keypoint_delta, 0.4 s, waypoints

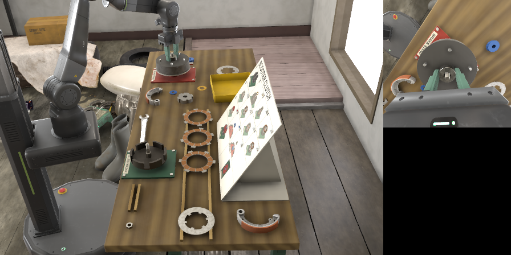R -126 829 1772, 0 100 0, 70 0 72, 39. Base. Camera 929, -2 57 82, 100 4 0

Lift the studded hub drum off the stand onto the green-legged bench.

R500488501507500506493500492 B500500500
